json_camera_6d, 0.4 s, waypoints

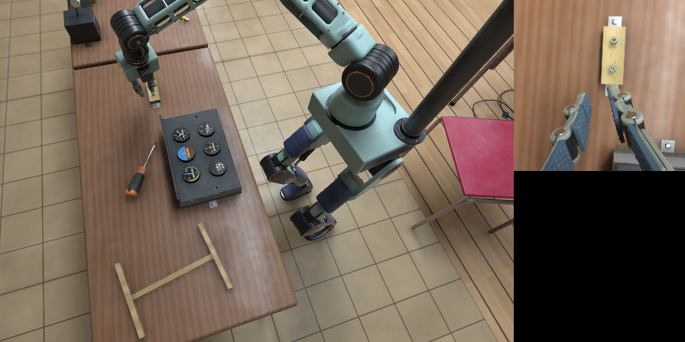R -355 -263 982, -22 23 95, 82 -49 30, 24. Base. Camera 874, 6 -46 -89
{"arm": {"position": [-0.355, -0.263, 0.982], "rotation": [-0.531, -0.843, 0.082, 0.819, -0.486, 0.303], "gripper": 0.024}, "base": [0.000, 0.000, 0.000]}

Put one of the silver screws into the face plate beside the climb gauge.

{"arm": {"position": [-0.358, -0.289, 1.025], "rotation": [-0.648, -0.718, 0.255, 0.755, -0.559, 0.342], "gripper": 0.024}, "base": [0.000, 0.000, 0.000]}
